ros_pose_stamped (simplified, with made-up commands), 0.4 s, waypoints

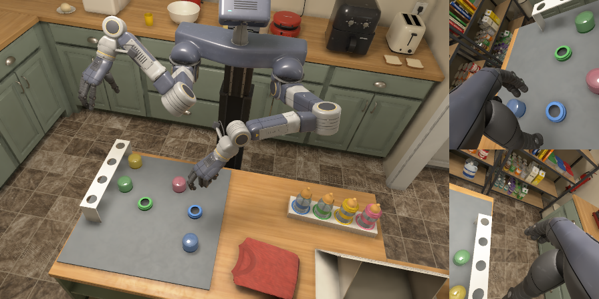R 400 -414 404, 0 0 -100, 91 -42 0, 96, tips 15 -12 123, 21 106 124, 4 106 125, -13 107 122, -28 104 102. L 518 -31 196, -1 1 -100, -62 78 1, 69, tips 16 -4 124, 24 -89 125, 6 -89 125, -10 -40 66, -21 -39 60. Base. Camera 1198 104 1113, -68 -7 -73, -17 98 7
right_pose: {position: {x: 0.4001, y: -0.4143, z: 0.4045}, orientation: {x: -0.844, y: -0.536, z: -0.002, w: 0.001}}
right_gripper: {position: 0.0960}
right_thumb: {thumb_x: 0.0150, thumb_y: -0.0120, thumb_z: 0.1231}
right_index: {index_x: 0.0211, index_y: 0.1057, index_z: 0.1242}
right_middle: {middle_x: 0.0040, middle_y: 0.1063, middle_z: 0.1253}
right_ring: {ring_x: -0.0125, ring_y: 0.1067, ring_z: 0.1216}
right_little: {little_x: -0.0281, little_y: 0.1044, little_z: 0.1022}
left_pose: {position: {x: 0.5178, y: -0.0310, z: 0.1960}, orientation: {x: 0.330, y: -0.944, z: -0.004, w: 0.002}}
left_gripper: {position: 0.0692}
left_thumb: {thumb_x: 0.0156, thumb_y: -0.0045, thumb_z: 0.1241}
left_index: {index_x: 0.0239, index_y: -0.0885, index_z: 0.1252}
left_middle: {middle_x: 0.0063, middle_y: -0.0888, middle_z: 0.1249}
left_ring: {ring_x: -0.0098, ring_y: -0.0400, ring_z: 0.0658}
left_little: {little_x: -0.0211, little_y: -0.0394, little_z: 0.0597}
base: {forward: 0.0000, left: 0.0000, turn_left: 0.000}

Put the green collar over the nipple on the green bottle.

right_pose: {position: {x: 0.4000, y: -0.4151, z: 0.4045}, orientation: {x: -0.844, y: -0.536, z: -0.002, w: 0.001}}
left_pose: {position: {x: 0.5391, y: -0.1925, z: 0.1858}, orientation: {x: 0.385, y: -0.923, z: -0.002, w: -0.001}}
left_gripper: {position: 0.0688}
left_thumb: {thumb_x: 0.0154, thumb_y: -0.0046, thumb_z: 0.1239}
left_index: {index_x: 0.0239, index_y: -0.0887, index_z: 0.1252}
left_middle: {middle_x: 0.0065, middle_y: -0.0887, middle_z: 0.1247}
left_ring: {ring_x: -0.0098, ring_y: -0.0404, ring_z: 0.0657}
left_little: {little_x: -0.0208, little_y: -0.0394, little_z: 0.0598}
base: {forward: 0.0000, left: -0.0001, turn_left: 0.000}
